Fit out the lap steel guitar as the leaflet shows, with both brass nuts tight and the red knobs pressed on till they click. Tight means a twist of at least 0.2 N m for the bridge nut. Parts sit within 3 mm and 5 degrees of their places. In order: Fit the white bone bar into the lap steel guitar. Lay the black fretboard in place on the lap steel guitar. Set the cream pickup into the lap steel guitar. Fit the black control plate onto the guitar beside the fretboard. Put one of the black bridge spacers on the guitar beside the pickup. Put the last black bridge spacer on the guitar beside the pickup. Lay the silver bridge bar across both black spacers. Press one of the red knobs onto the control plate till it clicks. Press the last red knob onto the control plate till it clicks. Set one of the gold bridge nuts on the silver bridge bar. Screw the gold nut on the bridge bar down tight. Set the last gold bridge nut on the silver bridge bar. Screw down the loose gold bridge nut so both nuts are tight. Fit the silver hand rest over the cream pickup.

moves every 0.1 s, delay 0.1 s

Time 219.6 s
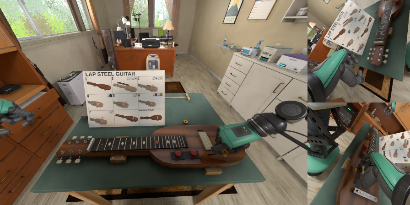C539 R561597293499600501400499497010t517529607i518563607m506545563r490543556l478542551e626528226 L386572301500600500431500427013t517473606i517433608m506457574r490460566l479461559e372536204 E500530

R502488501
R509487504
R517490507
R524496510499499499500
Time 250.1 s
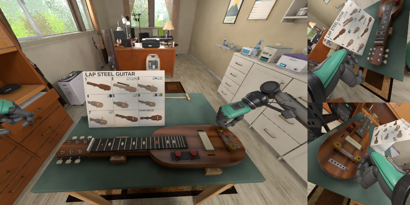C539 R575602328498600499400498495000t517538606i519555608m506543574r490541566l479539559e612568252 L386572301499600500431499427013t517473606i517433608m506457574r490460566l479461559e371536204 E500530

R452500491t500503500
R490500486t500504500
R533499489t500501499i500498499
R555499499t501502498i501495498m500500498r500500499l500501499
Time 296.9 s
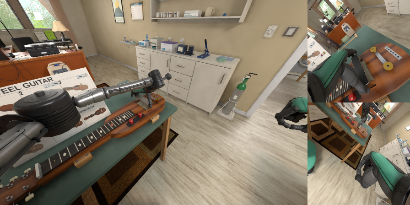C539 R609571301498600500423498563000t517540606i519552608m507544568r490541560l478540554e622563216 L483596370493599508565510425096t516518619i522381618m504388623r485378614l472397603e435546295 E500530

hold
hold
L500499500
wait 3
L500501500
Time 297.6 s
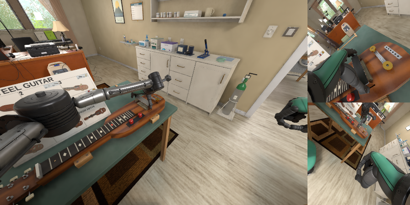C539 R609571301498600500423498563000t517540606i519552608m507544568r490541560l478540554e622563217 L483596370493599508565511425096t516518619i522381618m504388623r485378614l472397603e435546295 E500530

L499503500501500499500
L499504499
L499504499
L500504500
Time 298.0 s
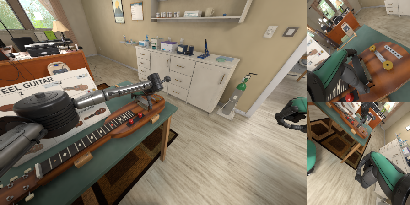C539 R609571301498600500423498563000t517540606i519552608m507544568r490541560l478540554e622563217 L483598370494599509566511425096t516518619i522381618m504388623r485378614l472397603e434546295 E500530

L500503500
L501502500
L500502500
hold
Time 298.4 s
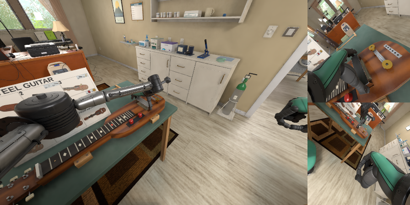C539 R609571301498600500423498563000t517540606i519552608m507544568r490541560l478540554e621563217 L483599370494599509565511425096t516518619i522381618m504389624r485378614l472397603e434547295 E500530

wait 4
L500500500
hold
hold
L500501500
L500503500
L500504500
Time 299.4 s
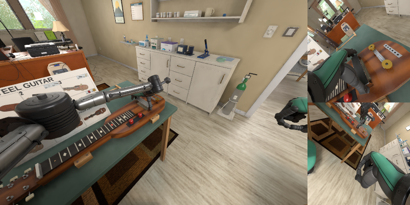C539 R609571301498600500423498563000t517540606i519552608m507544568r490541560l478540554e622563217 L483600370494599509566511425096t516518619i522381618m504389624r485378614l472397603e434548295 E500530

L500503500
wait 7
Lt500499500i500499499m500504501r500499500
Lt501500500i500501500m500500501r499500500
Lt500501499i500499499m500499499r500499499l500499499
Lt500502500i500498499m500499499r500498498l500498499
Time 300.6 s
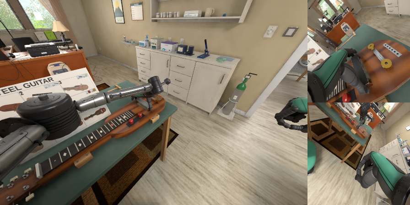C539 R609571301498600500423498563000t517540606i519552608m507544568r490541560l478540554e622563217 L483601370494599509565511425096t516520618i522380617m503387623r485377613l471396602e435548295 E500530

Lt505503499i500497498m500498498l500497498
Lt499503499i500497498m500497498r500497497l500497498
Lt499508495i499494494m500490492r501495495l500487490
Lt498510494m500489491r502496495
Lt496506496i499497497r502499498l500491492
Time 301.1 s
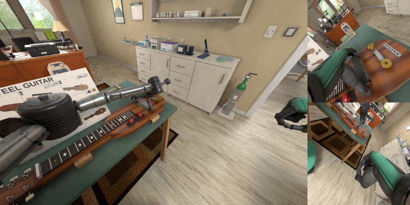C539 R609571301498600500423498563000t517540606i519552608m507544568r490541560l478540554e622563217 L483601370494599509566511425096t516526615i522376613m503380618r486373609l471387596e435548295 E500530

Lt499503497i499500499r501502501l499495495
Li500502501l499496496
Lm501500500
L499499499r500501500
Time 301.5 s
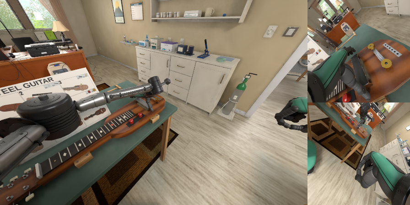C539 R609571301498600500423498563000t517540606i519552608m507544568r490541560l478540554e622563217 L483601370494599509566511425096t515531611i521375611m503374613r487374609l471381590e435548295 E500530

Ll500499499
L500499500
hold
L500495500
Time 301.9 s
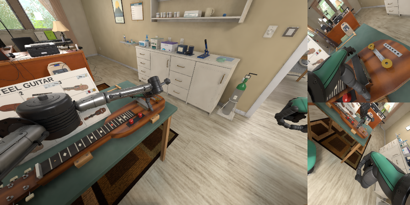C539 R609571301498600500423498563000t517540606i519552608m507544568r490541560l478540554e622563217 L483601370494599509566511425096t515531611i521376612m504375613r487375609l470379588e434548295 E500530

L499488500
L496482500
L493477499499500499500
L488472499497500499500
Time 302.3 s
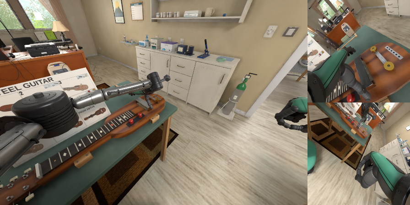C539 R609571301498600500423498563000t517540606i519552608m507544568r490541560l478540554e621563217 L482594370495599509566510425096t515531611i521376612m504375613r487375609l470379588e432545295 E500530

L484467500496500498500e486482499
L481465500496500498500
L479463500496499498500
L481466500496500498500
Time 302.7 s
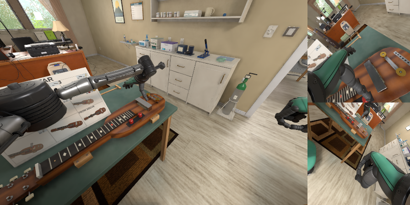C539 R609571301498600500423498563000t517540606i519552608m507544568r490541560l478540554e622563216 L473577370498600502566503425096t515531611i521376612m504375613r487375609l470379588e427538294 E500530

L484471500497500498500
L488478500498500499500
L492484500498500499500
Rt500502500 L495491500
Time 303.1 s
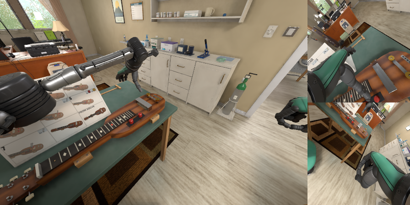C539 R609571301498600500423498563000t517540606i519552608m507544568r490541560l478540554e622563217 L469569370500600499566500425096t515531611i521376612m504375613r487375609l470379588e424534293 E500530

hold
L499499500
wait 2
Rt500499500i500500499m500500501l500500501
Rt500490502i499510501m500500502r500500502l500500502
Rt498481501i497521500m500500505r500499505l500500503 L500500500
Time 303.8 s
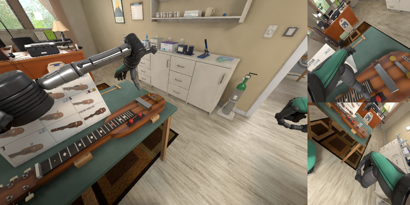C539 R609571301498600500423498563000t517540606i519553608m507544568r490541561l478540555e622563217 L468568370500600499566499425096t515531611i521376612m504375613r487375609l470379588e423534293 E500530

Rt498481500i497523500m499500505l500500502
Rt498486499m499500504r500499503l500500502
Rt500493499m500500502
Ri500501500r500500501
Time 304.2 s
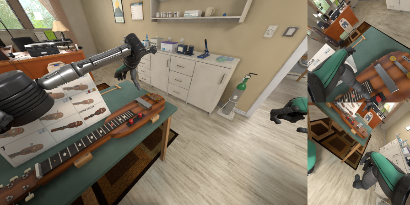C539 R609571301498600500423498563026t515519607i516576608m506544574r490540565l478540558e622563216 L468568370500600499566499425096t515531611i521376612m504375613r487375609l470379588e423534293 E500530

Rl501499502
hold
Rl501499501
hold
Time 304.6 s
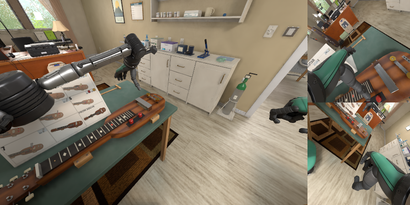C539 R609571301498600500423498563028t516517606i516577608m506544574r490540566l479539560e622563217 L468568370500600499566499425096t515531611i521376612m504375613r487375609l470379588e423534293 E500530

hold
hold
hold
hold
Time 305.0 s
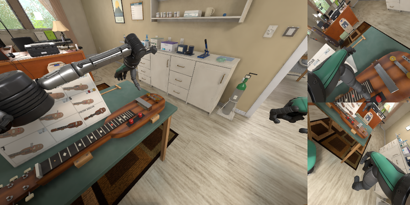C539 R609571301498600500423498563028t516517606i516577608m506544574r490540566l479539560e622563217 L468568370500600499566499425096t515531611i521376612m504375613r487375609l470379588e423534293 E500530

done
